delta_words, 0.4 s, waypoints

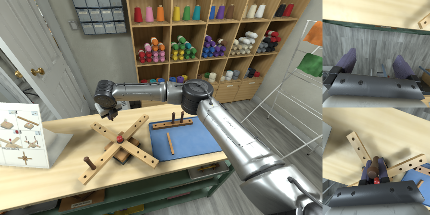R -243 440 434, -23 93 28, 77 0 64, 14. L -504 361 13, -3 96 28, 99 -1 13, 94. Base. Camera 1467, 0 67 74, 100 0 0

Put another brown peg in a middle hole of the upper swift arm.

R left 68 down 22 near 12 ccw 5 tipleft 1 close 14 L right 0 tipaway 0
